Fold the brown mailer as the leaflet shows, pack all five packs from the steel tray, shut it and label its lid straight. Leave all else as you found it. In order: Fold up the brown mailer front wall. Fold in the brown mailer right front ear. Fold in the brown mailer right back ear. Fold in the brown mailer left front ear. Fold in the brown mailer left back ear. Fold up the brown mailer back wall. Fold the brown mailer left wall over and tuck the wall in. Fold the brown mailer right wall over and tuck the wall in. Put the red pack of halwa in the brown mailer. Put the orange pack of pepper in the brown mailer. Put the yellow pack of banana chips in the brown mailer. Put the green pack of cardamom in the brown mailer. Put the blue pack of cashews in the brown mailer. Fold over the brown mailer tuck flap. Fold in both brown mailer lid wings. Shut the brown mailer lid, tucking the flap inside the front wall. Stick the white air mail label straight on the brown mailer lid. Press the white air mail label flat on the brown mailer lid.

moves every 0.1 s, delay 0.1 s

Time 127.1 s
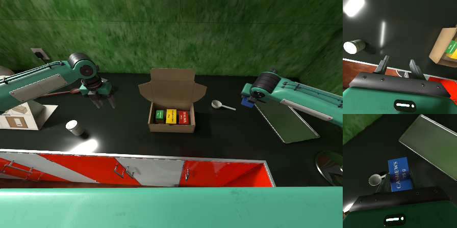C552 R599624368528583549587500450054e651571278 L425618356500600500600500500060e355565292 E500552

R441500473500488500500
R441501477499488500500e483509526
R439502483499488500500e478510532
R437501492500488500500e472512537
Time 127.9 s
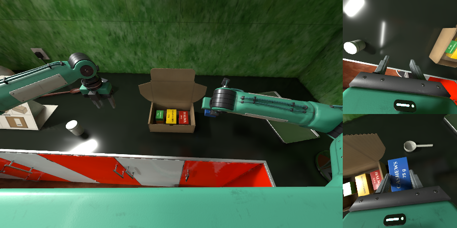C552 R545627359509583555599500484054e628581306 L425618355500600500600500500060e355565292 E500552

R445507514500491500500e458508530
R455513513500494501500
R467517511500497501500
R482512506
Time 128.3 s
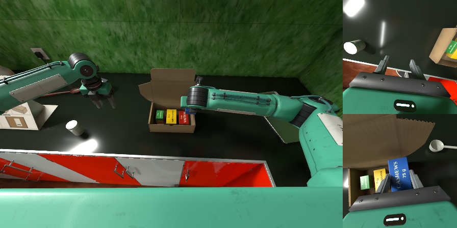C552 R523632365503583556600500495054e611586317 L425618355500600500600500500060e356565292 E500552

hold
hold
hold
hold
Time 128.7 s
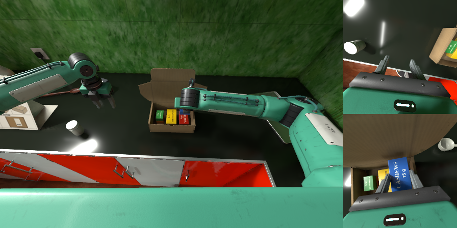C552 R520634366502583556600500496054e610587317 L425618355500600500600500500060e355565292 E500552

hold
R502499499
R503499499
hold
hold
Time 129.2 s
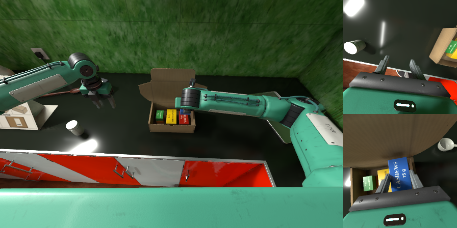C552 R521634367502583556600500496054e610587317 L425618355500600500600500500060e355565292 E500552

hold
R499511495 L507499509503514497490
R497524492 L514498520506529494480
R498531495e496514496 L516498523507534493500
R500532498501499500500e497513496 L516498523508534493491
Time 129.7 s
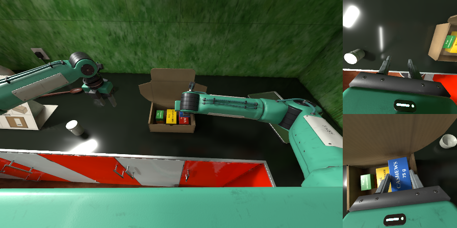C552 R519641365502583556600500496054e609591316 L429618361507600505596494471040e357566294 E500552

R501526499e498512496 L516498522508534493500
R501518498500500500508e498509497 L516498522508534492490
R500508499 L516497522508534492500
R499499499 L516498522507534493489
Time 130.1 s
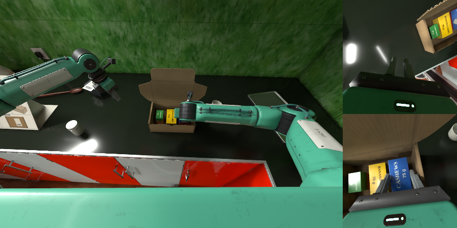C552 R519651365502583556600500496062e609595314 L436617372523597508568490427020e360569298 E500552

R499478499 L516498523507534493500
R498458499 L516498523508534493491e517505518
R497450499499500500500 L516497522508534492500
R497450499497500500497e497474512 L514497520508532493500
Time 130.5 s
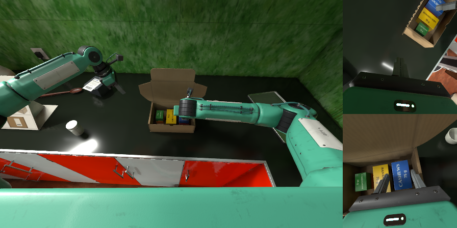C552 R518639365502583556600500496062e608589317 L443617382537593503520495402000e368572305 E500552

R497451501492500500500 L509499512505519496500
R496451502486500500497 L504499503502506499500
R495451502483500501500 L501498499
R495451502483500501497
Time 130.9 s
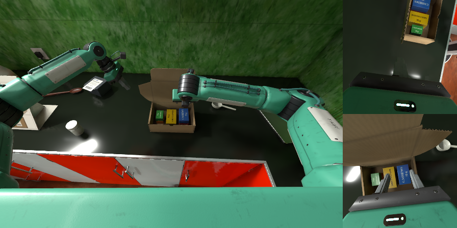C552 R517618365502590543600500496057e605577322 L446616386542591498496500400000e371573308 E500552

R496452503483500500500e483473513
R496452503483500500497e482465513
R496452503482500501500e485451511
R495452504482500501497e485442508 Le502500502
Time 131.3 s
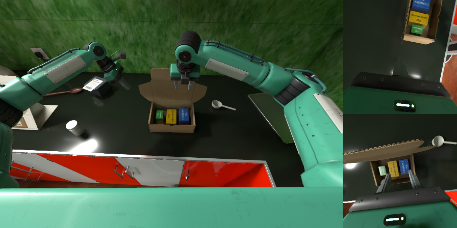C552 R514597367501599517600500497051e599561328 L446616387542591499497500400000e371573308 E500552

R494456511484500500500e480447506
R491464520486500500497e470456506
R488482532492500501500e466471506
R488497538498500501497e465489507
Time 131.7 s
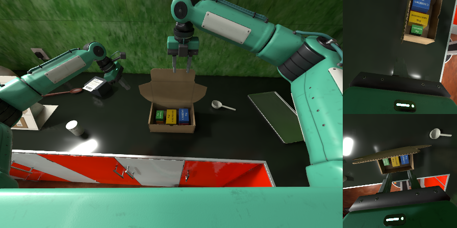C552 R511580375500600494600500497045e587541331 L446616387542591499497500400000e371572309 E500552

R494502525500500500500
R499502508501500500497
hold
R503499497501500500497
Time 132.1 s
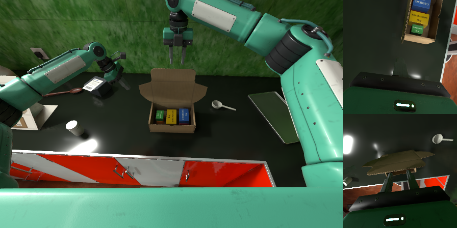C552 R508581384500600493600500497039e582541331 L446617386542591499497500400000e371572308 E500552

hold
R501500499500501500497
hold
R501499499500500500497
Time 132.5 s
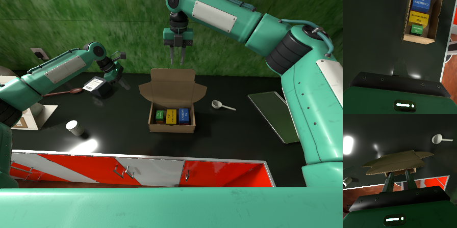C552 R508581384500600493600500496033e582541332 L446616386542591499497500400000e371572308 E500552

hold
R501499498500500500497
hold
R501499499500500500497
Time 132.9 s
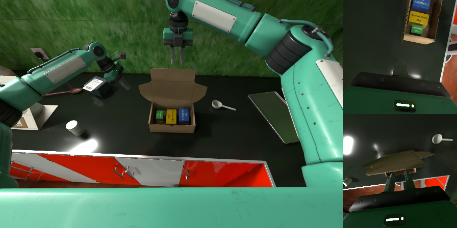C552 R508581384500600493600500496027e582541332 L446616386542591499497500400000e371572308 E500552

hold
R501499499500500500497
hold
R502499498501500500497
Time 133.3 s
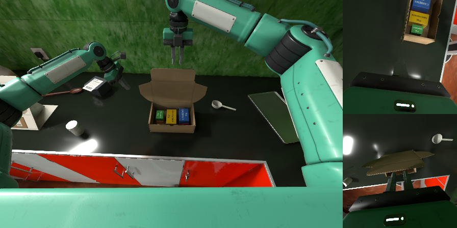C552 R508581384500600493600500496021e581541332 L446616386542591499497500400000e371572308 E500552

hold
R501499499500500500497
R501499499
R501499498500500500497
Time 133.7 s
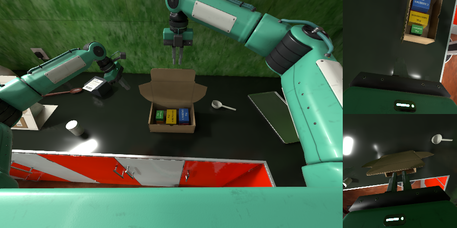C552 R508581384500600493600499496015e582541332 L446616386542591499497500400000e371572308 E500552

hold
R501499499500500501497
hold
R502499499500500500497
